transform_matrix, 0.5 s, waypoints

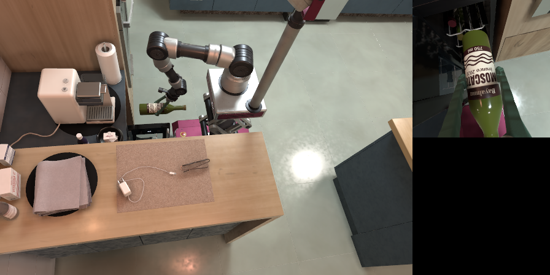R 449 -83 678, 53 -1 -85, -1 -100 0, 72. Camera 504 901 2219, -20 -43 -88, -98 15 14
matrix: 0.850 -0.015 0.527 0.449 -0.011 -1.000 -0.011 -0.083 0.527 0.003 -0.850 0.678; gripper: 0.072

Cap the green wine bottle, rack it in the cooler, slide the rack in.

matrix: 0.849 -0.015 0.528 0.448 -0.011 -1.000 -0.011 -0.082 0.528 0.003 -0.849 0.571; gripper: 0.062
